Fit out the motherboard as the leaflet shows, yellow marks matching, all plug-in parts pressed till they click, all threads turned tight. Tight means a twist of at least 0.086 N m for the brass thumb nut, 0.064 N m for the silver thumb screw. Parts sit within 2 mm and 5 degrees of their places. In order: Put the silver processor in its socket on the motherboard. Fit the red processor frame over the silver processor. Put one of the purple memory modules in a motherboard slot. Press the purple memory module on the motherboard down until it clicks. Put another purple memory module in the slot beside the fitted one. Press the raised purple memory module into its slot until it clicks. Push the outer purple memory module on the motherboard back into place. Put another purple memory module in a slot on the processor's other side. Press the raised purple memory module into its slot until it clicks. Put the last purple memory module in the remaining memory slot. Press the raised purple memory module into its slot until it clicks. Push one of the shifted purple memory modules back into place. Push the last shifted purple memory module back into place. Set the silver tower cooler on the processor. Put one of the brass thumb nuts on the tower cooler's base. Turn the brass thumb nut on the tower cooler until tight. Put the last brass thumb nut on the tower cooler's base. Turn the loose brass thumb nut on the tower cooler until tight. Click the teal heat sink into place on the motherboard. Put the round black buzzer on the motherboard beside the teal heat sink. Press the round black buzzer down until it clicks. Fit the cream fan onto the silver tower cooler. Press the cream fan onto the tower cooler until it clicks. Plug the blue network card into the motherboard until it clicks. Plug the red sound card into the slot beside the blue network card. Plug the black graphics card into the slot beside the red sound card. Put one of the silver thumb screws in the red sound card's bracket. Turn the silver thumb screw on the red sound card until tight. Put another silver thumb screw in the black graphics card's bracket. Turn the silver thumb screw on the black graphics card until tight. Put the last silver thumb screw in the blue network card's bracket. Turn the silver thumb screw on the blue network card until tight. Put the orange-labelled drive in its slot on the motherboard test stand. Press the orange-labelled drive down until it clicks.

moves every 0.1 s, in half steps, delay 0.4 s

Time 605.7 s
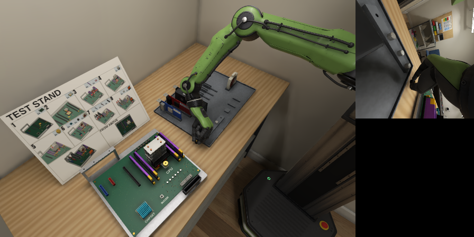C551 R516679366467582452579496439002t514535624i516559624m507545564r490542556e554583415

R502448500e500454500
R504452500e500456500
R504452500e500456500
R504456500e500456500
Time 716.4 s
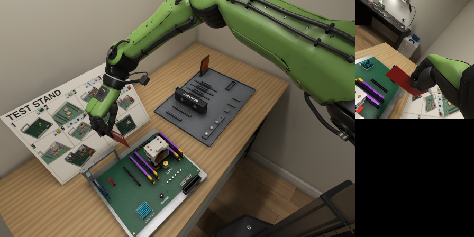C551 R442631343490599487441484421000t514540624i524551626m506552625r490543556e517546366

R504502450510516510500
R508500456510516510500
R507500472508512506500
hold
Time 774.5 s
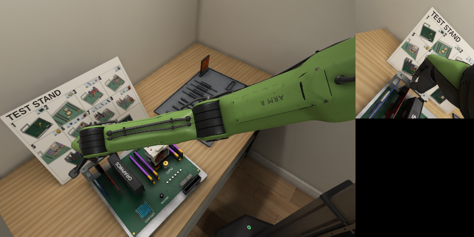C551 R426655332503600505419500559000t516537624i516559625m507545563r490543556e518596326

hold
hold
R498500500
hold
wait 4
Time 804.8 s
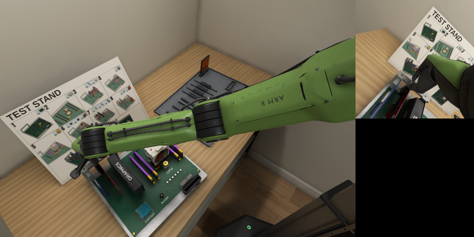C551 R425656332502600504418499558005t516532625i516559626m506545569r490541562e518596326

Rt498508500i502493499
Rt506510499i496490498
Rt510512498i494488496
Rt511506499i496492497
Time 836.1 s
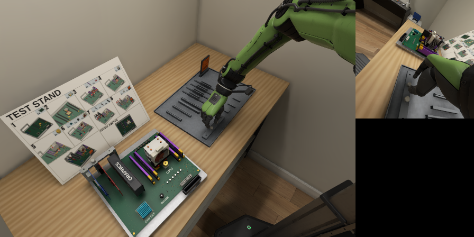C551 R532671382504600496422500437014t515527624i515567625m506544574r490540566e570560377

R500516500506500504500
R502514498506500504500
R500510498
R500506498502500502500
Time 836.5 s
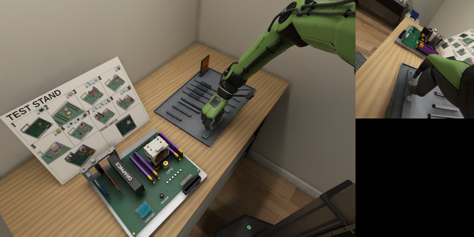C551 R532675381500600499420499440014t515527624i515567625m506544574r490540566e573563375

hold
hold
Rt500503500i500498500
Rt501508499i501493499m500499498r500501498
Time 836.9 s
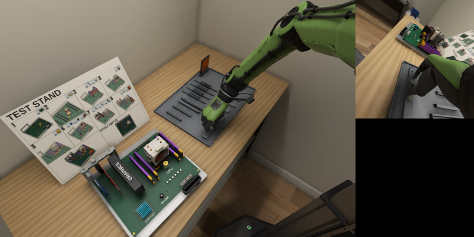C551 R532677381498600502420500440014t515527624i515567625m506544574r490540566e574565374

Rt501512497i502488497m500500497r500500497
Rt501511497i502489497m500500497r500500497
R500500500t500508498i501493498m500500497r500500497
Rm500500497r500500497
Rm500500497r500500497
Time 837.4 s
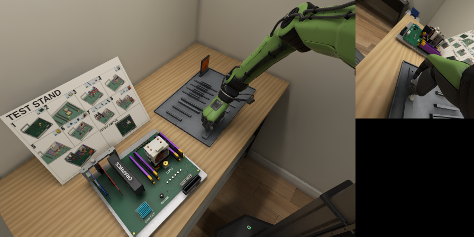C551 R532677381498600502420499440010t515529624i515565625m506544574r490540565e575566374

Rt501507498i501493498m500500497r500500497
R500496500m500500497r500501497
R500486500t501508498i501492498m500500497e500484500
R500474500m500500497r500501498e500472500
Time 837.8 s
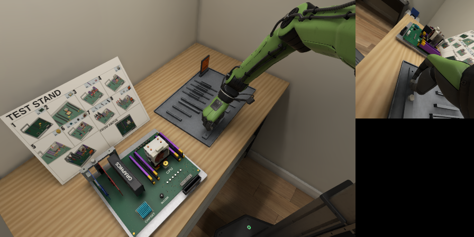C551 R532677381498600502420499440002t516535623i517560624m507544570r490541562e575566374

R500472498r500501498e502470500
R500482498i501491497m500501498e500482500
hold
hold
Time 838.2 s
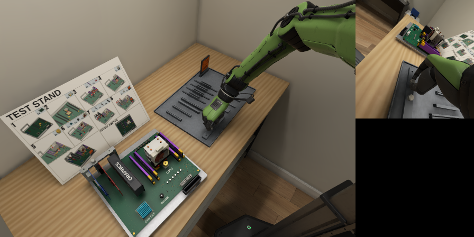C551 R532676382498600502420499440001t516535623i517559624m507544566r490541558e574565374

R465488522502502502500
R430474545504504504500
R410466548506506504500t501509497r500501500
R406468540506508506500
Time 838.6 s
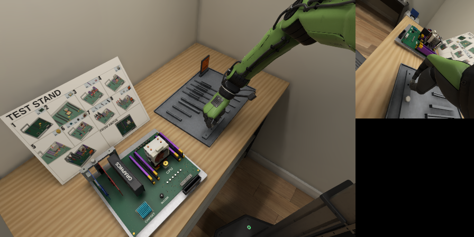C551 R532672381498600502420499440002t515535623i516559624m507545563r490542556e575561374

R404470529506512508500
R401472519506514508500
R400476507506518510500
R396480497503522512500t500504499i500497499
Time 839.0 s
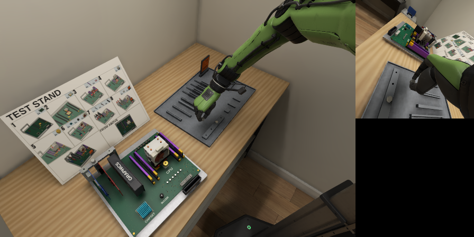C551 R520668388496600504418499443002t515535623i516559624m507545563r490542556e567560375

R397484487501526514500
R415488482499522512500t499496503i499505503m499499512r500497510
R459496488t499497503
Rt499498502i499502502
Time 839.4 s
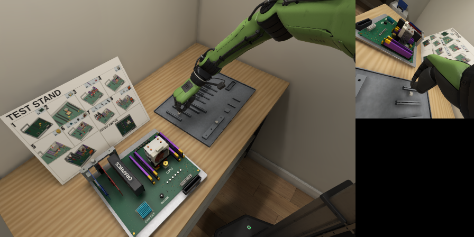C551 R499662393491599508413496451000t516541621i517553622m507545563r490543556e558559375

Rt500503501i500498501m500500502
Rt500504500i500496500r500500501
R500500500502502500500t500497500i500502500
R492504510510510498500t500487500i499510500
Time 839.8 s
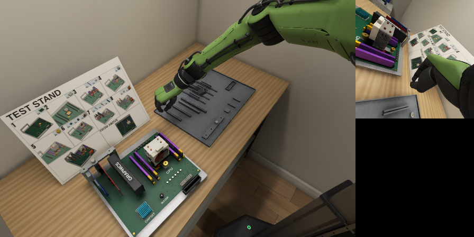C551 R483659390485598510407490464000t515540623i516556624m506543569r490541561e554561374

R483506523520518497500
R478506531524524497500t500491500
R480502531526526497500
R484500531526526497500
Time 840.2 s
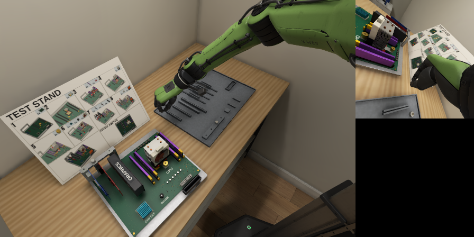C551 R482660391485598511407490464000t515541624i516556625m506543574r490540566e554561374

R489496529526526497500
R493492528526526497500
R497488528526526497500
R501484526526526497500
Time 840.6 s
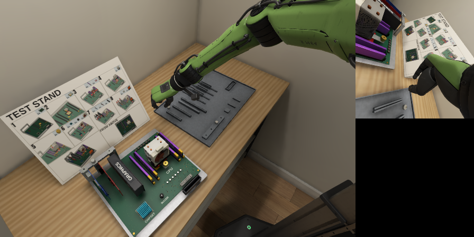C551 R479660397490595528402496478011t515528624i515565626m506543574r490540566e553561373

R503480524526526497500
R505476520524526497500
R511474519524526495500
R515470517526528495500
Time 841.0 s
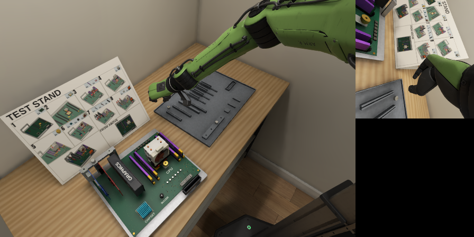C551 R478659404499588547400501497012t515528624i515565626m506543574r490540566e552562373

R517468513524528495500
R520466509524528495500
R522464507522528495500
R516474505514518497500
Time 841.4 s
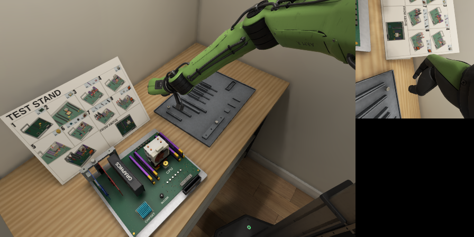C551 R480654409512578561401502517012t515528624i515565626m506543574r490540566e550563372

R506488502506506498500
hold
hold
hold
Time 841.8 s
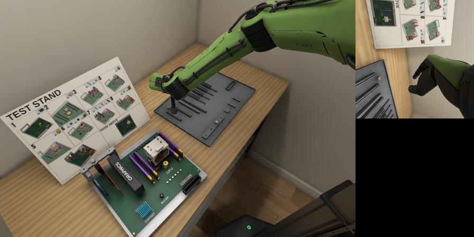C551 R484646412528566569407500537012t515528624i515565626m506543574r490540566e549564372

hold
R500502498
R502512498e500512500
R502528500e500528500
R500542500e500542500
R498552500e500552496
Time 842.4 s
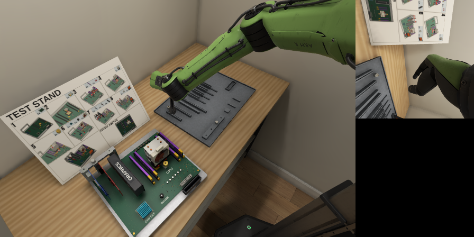C551 R485645412530564570408500540012t515528624i515565626m506543574r490540566e549564372

R500558500e500556494
R500554500e500554496
R500548498e500548498
R500546498e500546500
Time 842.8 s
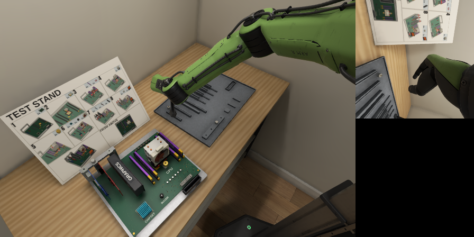C551 R485649412530564570408500540012t515528624i515565626m506543574r490540566e549569372

R500548498e500548498
R500546498e500546500
R500546498e500546500
R500538500e500540502
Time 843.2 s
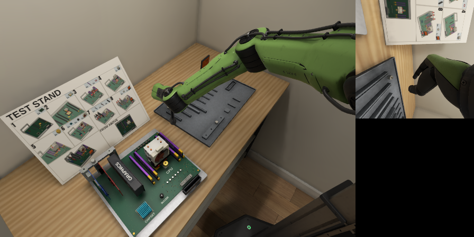C551 R485660413531565570408501540012t515528624i515565626m506543574r490540566e549580371

R500528500e498528504
hold
R500500500
hold
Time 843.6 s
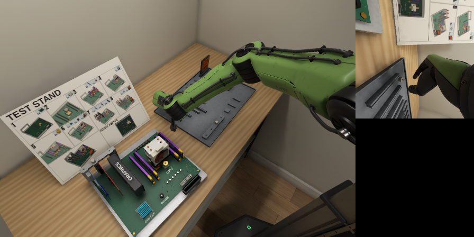C551 R485671412531565570408501540012t515528624i515565626m506543574r490540566e549590371

hold
hold
hold
hold
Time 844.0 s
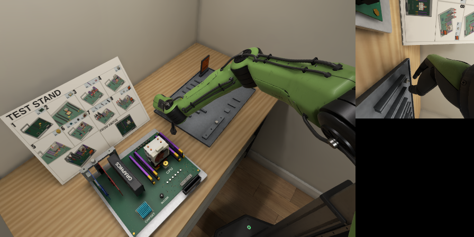C551 R485675412530564570408500539012t515528624i515565626m506543574r490540566e549594372

R500502500
R500504500
R500506500e500506500
R500508498e500508502
R500508498e500508502
R500508500e500508500
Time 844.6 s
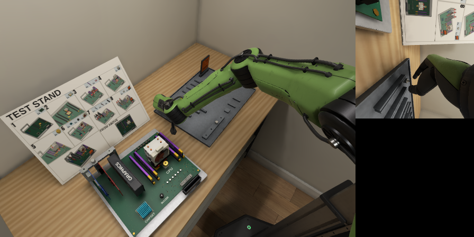C551 R485675412530564570408500540012t515528624i515565626m506543574r490540566e549594371

R500508500e500510500
R500508500e500510500
R500508500e500510500
R500510500e500510500
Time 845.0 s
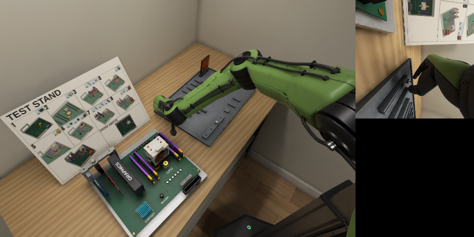C551 R485677412530564570408500539012t515528624i515565626m506543574r490540566e549595372

R502508500
R502506500
R500506498e500506500
R500506498
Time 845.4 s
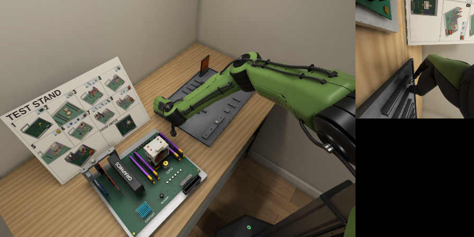C551 R485678412530564570408500540012t515528624i515565626m506543574r490540566e549597372

hold
hold
R500500500
hold
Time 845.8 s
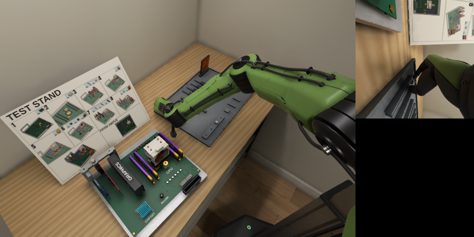C551 R485680412530564570408500539012t515528624i515565626m506543574r490540566e549599371

hold
Rt500506500i500494500
hold
Rt500506500i501493500
Rt500505500i501493500
Rt500505500i501493500
Rt501503499i501494498
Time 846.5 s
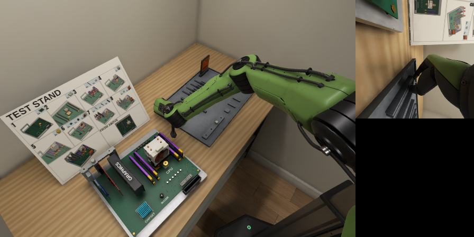C551 R485680412530564570408500540008t515530625i515563626m506543574r490540566e549599371

Rt501508497i502490496m500500498r500500498
Rt501511496i502488495m500500497r500500497
Rt501508497i501493497m500500497r500500497
Rt501506498i501495498m500500497r500500497
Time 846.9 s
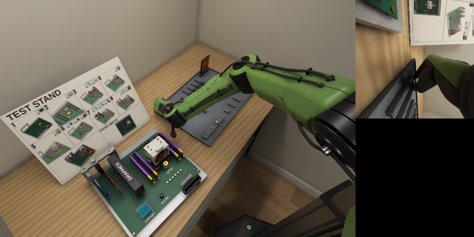C551 R485680412530564570408500540002t515534625i516559627m506543574r490540566e549599371

Rm500500497r500500497
Rm500500497r500500497
Rm500500497r500501498
hold
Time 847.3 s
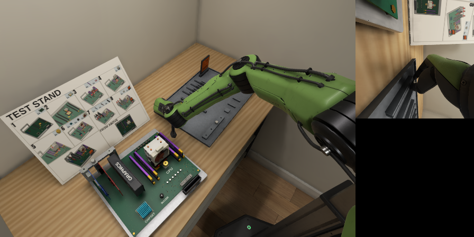C551 R485680412530564570408500540002t515534624i516558626m506544571r490540563e549599371

hold
R502484502502488502500
R502466504502476502500
R498462506500474502500i500493498m500500499r500501499
R492468508498480504500i500494498
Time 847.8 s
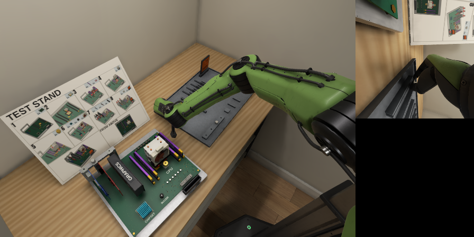C551 R485680412530564570408500540002t515534624i516558626m506544567r490541559e549599371

R473474519494488510500
R456480532489496514500
R452486542481500517500e472480495
R454488542475500517500
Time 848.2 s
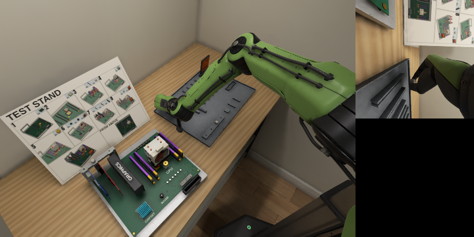C551 R485674414519565574403499526002t515534624i516558626m506544566r490542559e546586376

R460488538471500515500t500507498i501493498
R468492533469500513500t500506498i501494498
R475494529469500513500
R485494525467502512500
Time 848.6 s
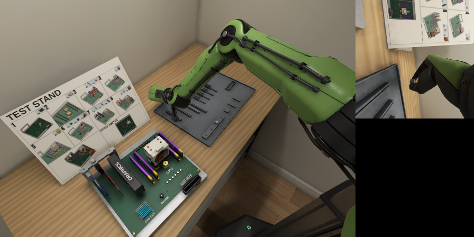C551 R475670420509574567403491523002t515534624i516558625m506544566r490542559e538576376

R495494522467502510500i501495499
R501494518468500508500
R509496514466500508500
R515496511466502508500
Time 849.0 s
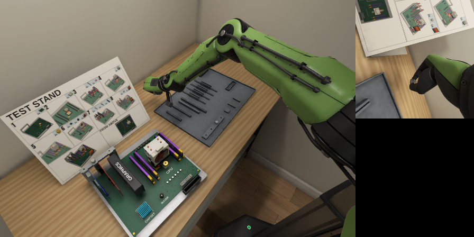C551 R469669427502587549404488525002t515534624i516557625m506544566r490542559e536575376

R522496509468502508500
R528496505468500508500
R534496500466500508500
R542496496466500506500
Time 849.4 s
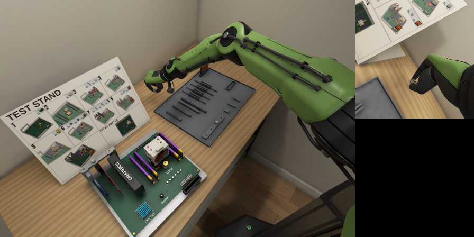C551 R470668429496597526405488529002t515534624i516558626m506544566r490542559e538578376

R548498492466500506500
R553500489466500506500t502506499
R559502485466500506500i501494498
R561504481468500506500
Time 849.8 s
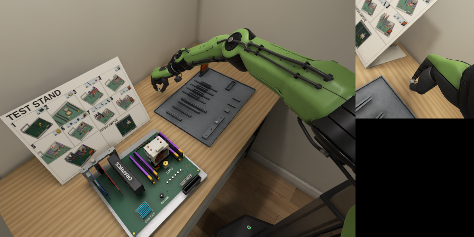C551 R476668429491600501406491532002t515534624i516558626m506544566r490542559e542582376

R563506477468500506500
R563508473470500507500t501508498i500493498m500501499
R563510471472500507500t501507498i500495498r500500499
R562512469474500507500t501508498i501493498m500500499
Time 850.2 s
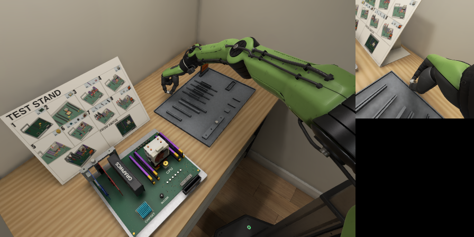C551 R487668426486596477406495534002t516534624i516558626m506544566r490542559e546588375

R560514467476500505500t501506498i501495498
R556522469478504505500
R543538474484512503500m500500501r500500501
R529548481490516504500
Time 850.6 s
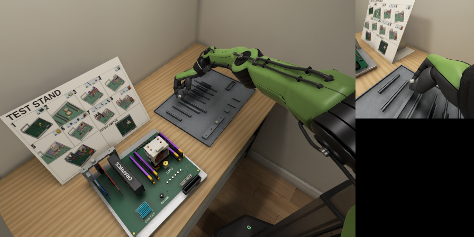C551 R500670420481588457406498535002t516534624i516558625m506545565r490542558e551596374

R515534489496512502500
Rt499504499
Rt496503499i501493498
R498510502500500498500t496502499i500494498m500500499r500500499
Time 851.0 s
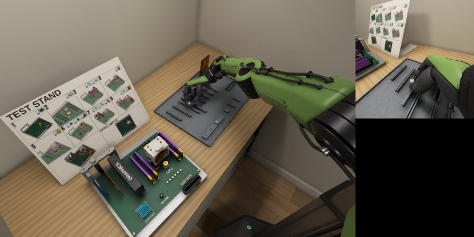C551 R511676414476581446409500541002t516534624i516558625m506544566r490542558e555604370

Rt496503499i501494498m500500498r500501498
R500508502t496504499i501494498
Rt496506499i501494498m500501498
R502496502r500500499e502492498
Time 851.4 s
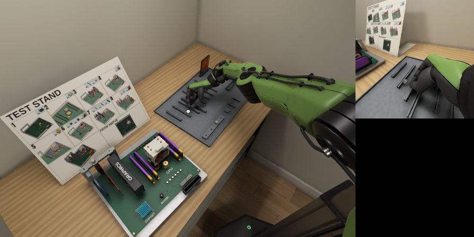C551 R512677413473580446410499544000t520539622i517554624m506544566r490542559e555606369

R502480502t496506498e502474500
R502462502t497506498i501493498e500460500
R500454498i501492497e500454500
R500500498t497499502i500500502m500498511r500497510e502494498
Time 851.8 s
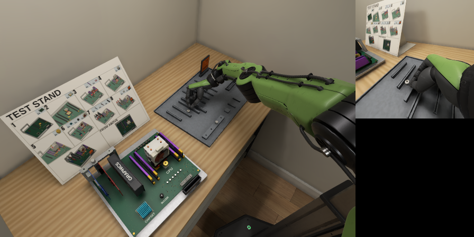C551 R511678412473580446410500544000t520540622i517551623m506545564r490543557e555606369

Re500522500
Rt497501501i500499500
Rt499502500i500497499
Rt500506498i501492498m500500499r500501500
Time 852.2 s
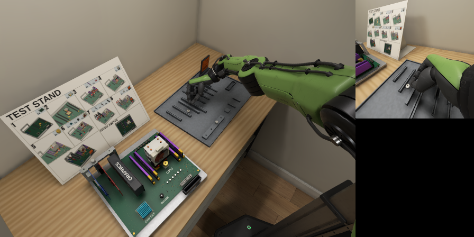C551 R512670413473580446410500544000t518541623i517551624m506545563r490543556e555599369

Rt501510496i502489496m500500497r500501498
R502498492496500502500t500506497i501492497m500500498r500500498
R501500486492500502500t500498499i499504500m500500501r500499500
R497500484492496502500t500492500i498517502r500500502
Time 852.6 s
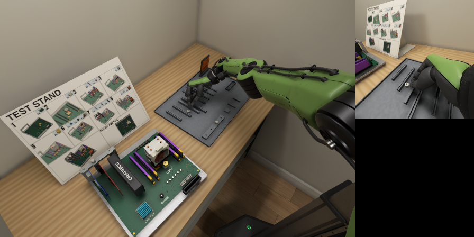C551 R511674413474580446410500544000t515540625i516552626m506543574r490540566e555602369

R491498484496494504500t500491500i498518501m500500502r500500502
R489500485i499512499
R490504490500496502500
R494510492500498500500
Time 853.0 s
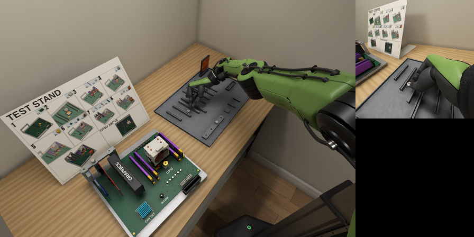C551 R512674411473578443410501544000t515537624i517550625m506543573r490540565e556602369

R498514496500502500500
R500516498500506500500
R500516500500508500500
R500516500500508500500
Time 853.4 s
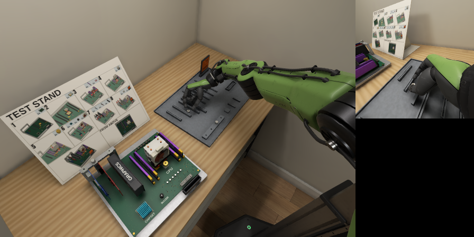C551 R510674408474576441409500541010t515529624i515564625m506543574r490540566e555603368

R502516498500506500500
R502512500500506500500
R500508500
R500504500500502500500
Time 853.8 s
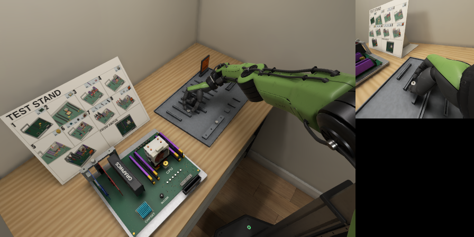C551 R509678408471577442410500545011t515528624i515565625m506543574r490540566e556604368

hold
hold
R500502500502496498500t500501500i500501500
R498500498504492496500t500506499i500497499m500500499r500500499
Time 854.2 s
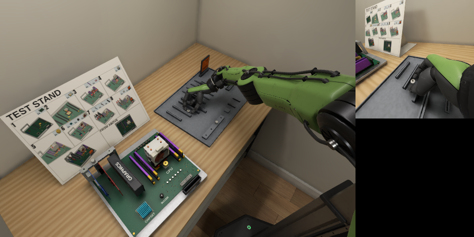C551 R510680408469577444412500548011t515528624i515565625m506543574r490540566e556606366

R498500498504490496500t500510498i501492498m500500497r500500497
R498498498504490498500t500512497i501489497
Rt500509497i501492498m500500497r500500497
R500498498502498500500t500503499i500497499m500500497r500500497
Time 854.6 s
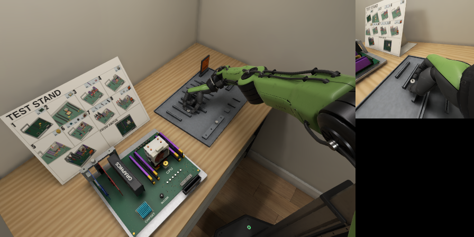C551 R510680408471578445411500546010t516529624i516565625m506543574r490540566e556605367

Ri500498500m500500497
R500500500t500501500i500499500m500500497r500500497
Ri500498500m500500497r500501498
R500496500500498500500
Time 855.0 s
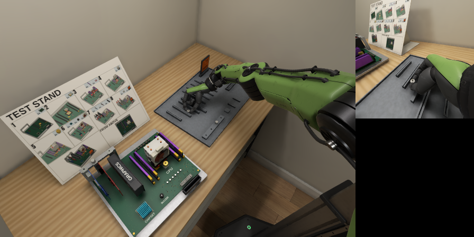C551 R509680408475580445409500542001t516536623i516560624m507544570r490540562e557603368

R500490498500494498500t501503499i501496499m500501498r500501499
R500486498500492498500t501504499r500501499
R498482500502488500500r500501499
R488468509510482496500i500496499m500500499r500501499
